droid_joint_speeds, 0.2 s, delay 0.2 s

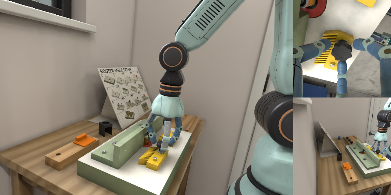R joints -1 -8 142 0 35 -166, 249 6 65, 0 0 -100, -98 22 0, 42, tips 0 -29 147, 25 14 147, -25 14 147. Torso joints 171. Base. Camera 167 481 312, 29 -93 -23, -94 -32 10

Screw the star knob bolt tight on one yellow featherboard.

[0.00, 0.00, 0.00, 0.00, 0.00, 0.00, 0.88, 0.000, -0.003, -0.005, -0.001, -0.001, -0.007, 0.003, -0.001, -0.007, 0.000, 0.000, 0.000, 0.00]
